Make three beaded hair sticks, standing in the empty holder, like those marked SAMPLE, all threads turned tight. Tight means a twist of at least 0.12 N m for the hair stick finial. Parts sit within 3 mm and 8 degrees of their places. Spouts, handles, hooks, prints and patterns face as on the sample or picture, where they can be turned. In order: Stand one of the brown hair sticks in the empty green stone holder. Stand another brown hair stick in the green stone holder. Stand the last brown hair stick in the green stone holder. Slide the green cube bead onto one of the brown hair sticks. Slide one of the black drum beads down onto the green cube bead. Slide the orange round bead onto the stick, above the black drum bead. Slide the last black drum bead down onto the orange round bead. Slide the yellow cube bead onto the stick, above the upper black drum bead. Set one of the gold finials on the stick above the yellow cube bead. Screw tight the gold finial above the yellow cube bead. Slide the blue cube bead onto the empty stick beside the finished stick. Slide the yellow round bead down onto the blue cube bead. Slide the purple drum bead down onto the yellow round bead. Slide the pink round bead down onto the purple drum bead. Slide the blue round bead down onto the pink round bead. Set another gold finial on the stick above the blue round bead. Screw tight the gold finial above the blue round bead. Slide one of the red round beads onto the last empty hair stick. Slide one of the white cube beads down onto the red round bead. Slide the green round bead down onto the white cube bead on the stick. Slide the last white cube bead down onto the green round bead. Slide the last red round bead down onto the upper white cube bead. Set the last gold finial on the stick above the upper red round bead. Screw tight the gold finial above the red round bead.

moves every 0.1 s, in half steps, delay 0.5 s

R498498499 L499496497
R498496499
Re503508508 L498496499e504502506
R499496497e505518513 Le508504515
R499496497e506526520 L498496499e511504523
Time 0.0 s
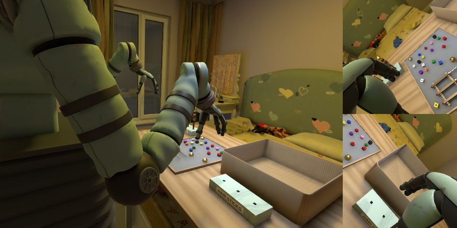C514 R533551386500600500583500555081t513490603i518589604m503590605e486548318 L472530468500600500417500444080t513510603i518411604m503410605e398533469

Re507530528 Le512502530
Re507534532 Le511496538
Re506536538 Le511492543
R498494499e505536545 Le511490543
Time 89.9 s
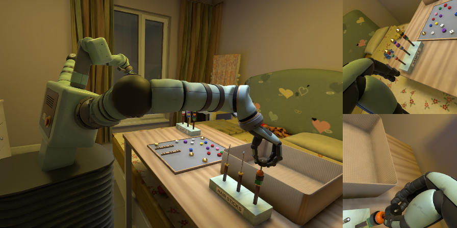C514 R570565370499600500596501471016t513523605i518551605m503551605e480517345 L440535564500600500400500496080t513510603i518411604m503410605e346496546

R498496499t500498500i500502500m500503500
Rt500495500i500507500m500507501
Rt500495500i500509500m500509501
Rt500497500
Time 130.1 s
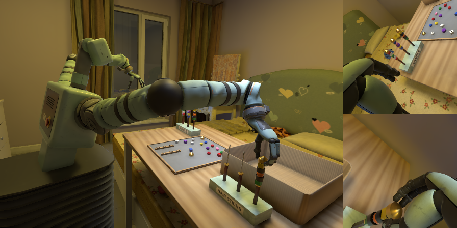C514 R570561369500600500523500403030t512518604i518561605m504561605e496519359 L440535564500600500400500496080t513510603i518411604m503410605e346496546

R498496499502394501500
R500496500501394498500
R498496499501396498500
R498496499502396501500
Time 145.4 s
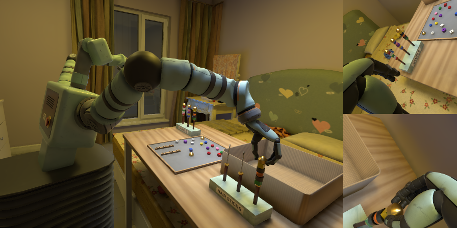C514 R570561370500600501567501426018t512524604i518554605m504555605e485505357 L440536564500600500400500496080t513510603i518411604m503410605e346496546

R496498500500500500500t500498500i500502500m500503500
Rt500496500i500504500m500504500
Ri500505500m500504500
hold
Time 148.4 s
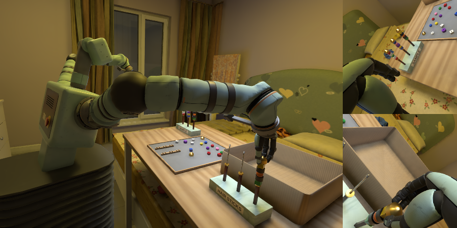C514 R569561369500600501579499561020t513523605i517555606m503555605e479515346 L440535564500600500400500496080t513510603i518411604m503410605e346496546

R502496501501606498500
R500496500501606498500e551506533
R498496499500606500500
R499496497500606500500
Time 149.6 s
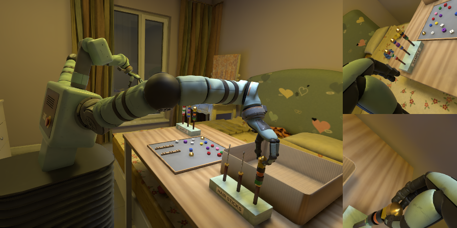C514 R570561369500600500525500403019t512523604i518555606m503555605e495517359 L441536564500600500400500496080t513510603i518411604m503410605e346496546

Ri500503500
hold
hold
Ri499500500
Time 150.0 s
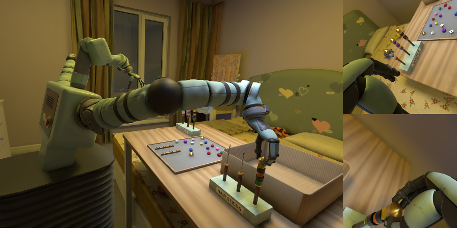C514 R570561369500600500522500402023t512521604i518557606m503557605e496518359 L440535564500600500400500496080t513510603i518411604m503410605e346496546

hold
hold
R496496500500460500500e472458493
R496496500502420501500
R495494497502402501500
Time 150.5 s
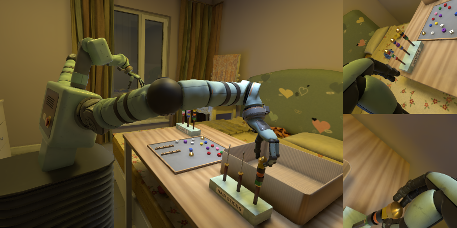C514 R570562369500600500522500402031t513518604i518561606m503561605e496518359 L440535564500600500400500496080t513510603i518411604m503410605e346496546

R495494497500396500500e438460473
R497496496503394499500
R499498497503394499500
R498496499501394498500
R498496499501394498500
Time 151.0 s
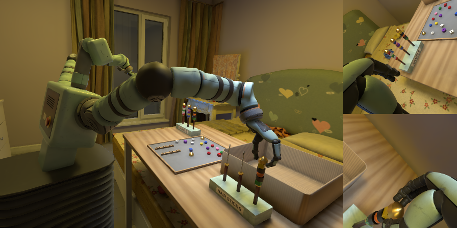C514 R570562369499600500557501418031t513518604i517561606m503561605e490509358 L440535564500600500400500496080t513510603i518411604m503410605e346496546

R498496499502394501500
R499496502502398501500t500502500i500497500m500498500
R498494504501430498500t500505500i500493500m500495500
R498494504501472498500m500495500
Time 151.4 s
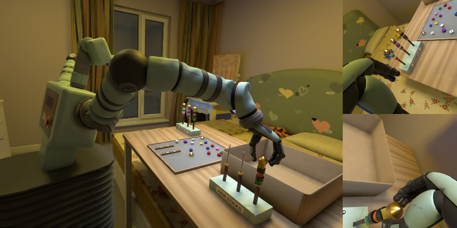C514 R569562369499600500599501484031t513518604i517561606m503561605e477504351 L440535564500600500400500496080t513510603i518411604m503410605e346496546

Rt500504500i500494500m500495500
Rt500501500i500498499m500495500
R496496498498500499500t500503499i500496498m500499499
Rt500508498i500494498m500499499
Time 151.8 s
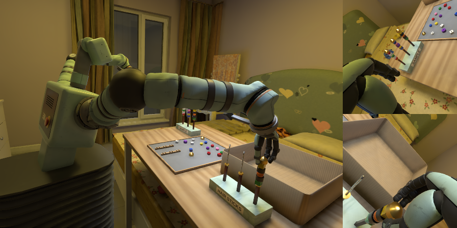C514 R569562369499600501583500556029t513518604i517560606m503560605e479514346 L440535564500600500400500496080t513510603i518411604m503410605e346496546

Rm500500499
R497496501500502500500t501508498
R496496500500536500500i500494499m500498500
R496496498500580500500e473468501
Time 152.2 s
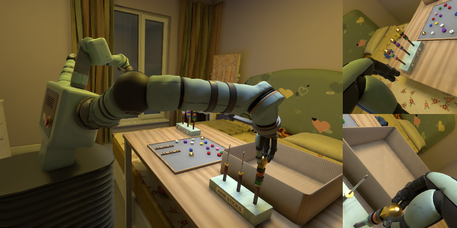C514 R569561369500600500579500561021t513521605i517555606m503554606e480515346 L440535564500600500400500496080t513510603i518411604m503410605e346496546

R496496500500600500500t501508498i500493498
R496496503500604500500t502509498i499492498m501497499
R499496502500606500500t502510498
R500496500498606499500
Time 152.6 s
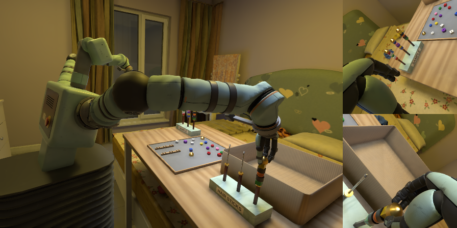C514 R570562369499600500582500557019t512523604i518554605m503555605e480515346 L440535564500600500400500496080t513510603i518411604m503410605e346496546

R500496500498606499500e549506532
R498498499499606497500
R497498496499604497500
R497496496500600500500
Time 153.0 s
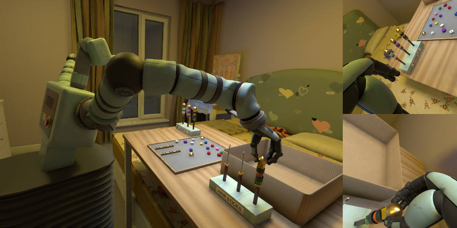C514 R569561369499600500599501487019t512522604i518554605m503554605e476506349 L440535564500600500400500496080t513510603i518411604m503410605e346496546

R495496496500570500500t501505499i500497499m500499499
R495498496499530502500t500499500i500500499m500501500
Ri500501500
Rt500498500i500502500m500502500
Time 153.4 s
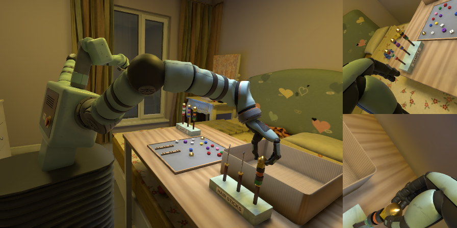C514 R570561369500600500559500420019t512523604i518554606m504554605e485505357 L440535564500600500400500496080t513510603i518411604m503410605e346496546

R494498499500500500500t500498500i500502500m500503500
Rt500497500i500503500m500504500
R496498498t500497500i500506500m500504500
Ri500505500m500503500
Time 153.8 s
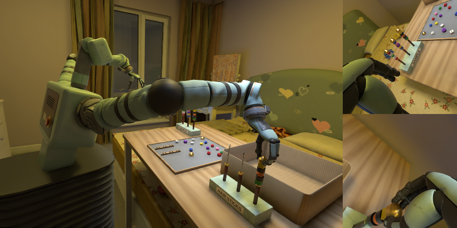C514 R570561369500600500522500402021t512521604i518554605m504555605e496518359 L441535564500600500400500496080t513510603i518411604m503410605e346496546

Rt501499500i500503500
hold
hold
R496496500501460498500e469452494
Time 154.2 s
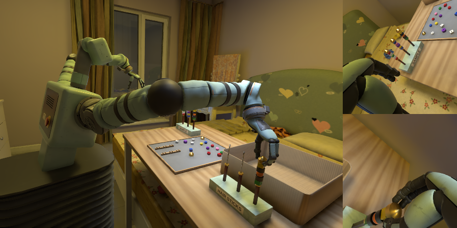C514 R570562369500600500522500402027t512519604i518557605m504558605e497519359 L440535564500600500400500496080t513510603i518411604m503410605e346496546

R497496501501420498500
R494492499501402498500
R494492499500396500500e436460472
R496496498500394500500e446488464
R498498499502394501500
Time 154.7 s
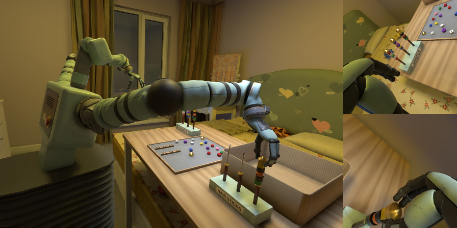C514 R570562369499600500522500402031t513517604i518561606m504561605e496519359 L440535564500600500400500496080t513510603i518411604m503410605e346496546

R498498499502394501500
R498496499501394498500
R498494499501394498500
R497494501503396499500t500502500i500498500m500499500
